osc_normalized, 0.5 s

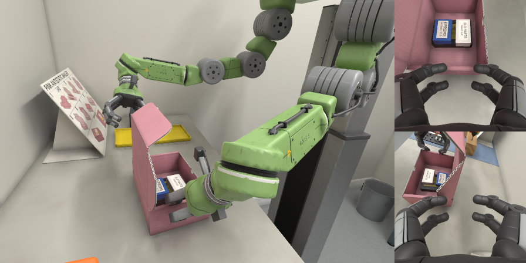R 636 -3 160, 3 78 -62, 95 17 25, 42, tips 18 -29 130, 18 29 130, -18 30 130, -18 -30 131. L 489 261 64, 11 -61 -78, -99 -17 -1, 44, tips 19 30 131, 18 -30 131, -18 -29 131, -18 29 131. Base. Camera 597 630 410, -26 -89 -39, -97 25 7

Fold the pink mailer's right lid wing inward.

[-0.140, 0.246, -0.026, -0.021, 0.097, 0.006, 0.31, 0.003, -0.006, 0.008, 0.000, 0.000, 0.000, 0.000, 0.000, 0.000, 0.000, 0.000, 0.000, 0.000, 0.000, 0.000, 0.000, 0.000, 0.000, 0.12, 0.000, 0.000, 0.000, 0.000, 0.006, -0.006, 0.000, 0.000, 0.000, 0.000, 0.000, 0.000, 0.000, 0.000, 0.000]
